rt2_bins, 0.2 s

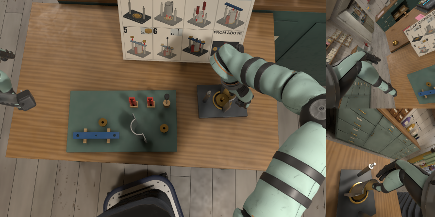R 370 -466 977, 9 5 -99, -88 -47 -10, 18, tips 13 24 105, 18 55 105, 4 54 105. L 468 30 1350, 0 0 -100, -100 0 0, 81, tips 13 10 103, 18 -89 104, 3 -90 105. Base. Camera 226 -174 1829, 21 -7 -98, -32 -95 0

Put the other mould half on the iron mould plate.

0 128 135 149 128 129 120 197 128 128 128 128 128 128 128 128 128 128 128 128 128 128 128 0 128 128 128 128 128 128 128 128 128 128 128 128
